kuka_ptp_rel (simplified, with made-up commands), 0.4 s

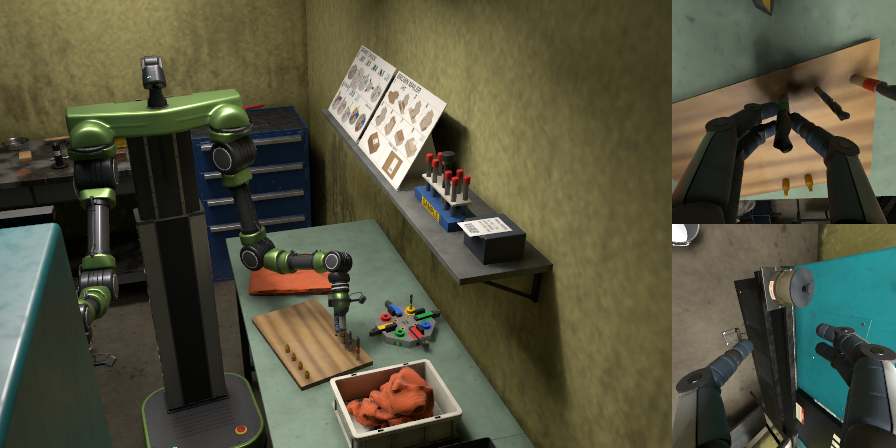R joints 10 42 73 0 -113 -5, 777 -342 250, 67 -7 -74, 73 -7 67, 70, tips 0 -44 146, 12 43 147, -12 43 147. L joints 37 6 102 31 -81 130, 479 452 73, 0 0 -100, 97 -26 0, 6, tips 0 12 146, 12 -14 147, -12 -9 147. Torso joints 680. Base. Camera 2133 -184 1386, -83 31 -46, 36 93 -1

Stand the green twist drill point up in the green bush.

R: GRIP(70.3)
L: PTP_REL {A1 -0.02, A2 0.02, A3 0.58, A4 -0.06, A5 -0.49, A6 0.32}
L: GRIP(0.0)
L: SET_thumb({thumb_x 0.0, thumb_y -8.9, thumb_z -4.7})
L: SET_index({index_x 0.0, index_y 9.6, index_z -2.7})
L: SET_middle({middle_x 0.0, middle_y 6.3, middle_z -3.8})
